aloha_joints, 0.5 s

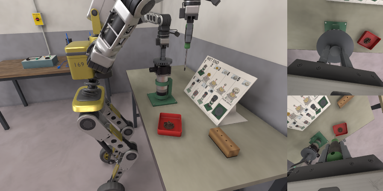R joints 149 34 -126 84 -45 100 59, 422 -218 448, 0 0 -100, -37 -93 1, 32. L joints 119 23 -101 101 116 -86 66, 393 45 295, 0 0 -100, -14 -99 0, 34. Torso joints 369. Base. Camera 118 -868 565, 14 86 -49, 98 -17 -2
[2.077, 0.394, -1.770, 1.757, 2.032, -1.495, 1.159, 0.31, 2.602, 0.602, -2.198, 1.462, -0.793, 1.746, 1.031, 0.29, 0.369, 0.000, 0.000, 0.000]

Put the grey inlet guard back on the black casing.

[2.061, 0.396, -1.778, 1.768, 2.014, -1.480, 1.165, 0.00, 2.602, 0.602, -2.197, 1.462, -0.793, 1.746, 1.031, 0.21, 0.369, 0.000, 0.000, 0.000]
